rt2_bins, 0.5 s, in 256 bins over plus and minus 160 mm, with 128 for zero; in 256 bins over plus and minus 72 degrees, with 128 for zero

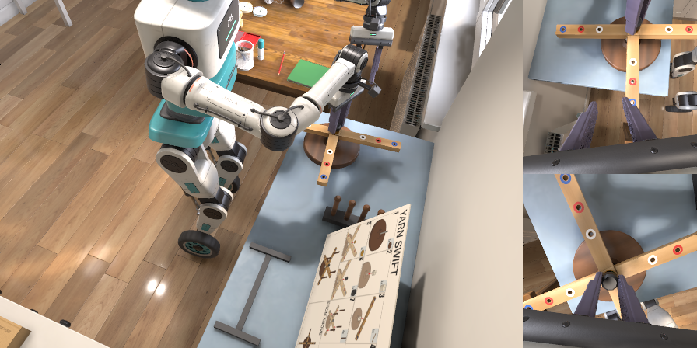R 496 -49 935, 0 0 -100, -57 -82 0, 29. L 558 149 974, 5 -36 -93, -99 -12 -1, 48. Base. Camera 437 -902 1810, -12 57 -81, 98 22 1

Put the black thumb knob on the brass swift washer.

0 129 128 128 128 129 34 208 128 128 128 128 128 128 160 128 128 128
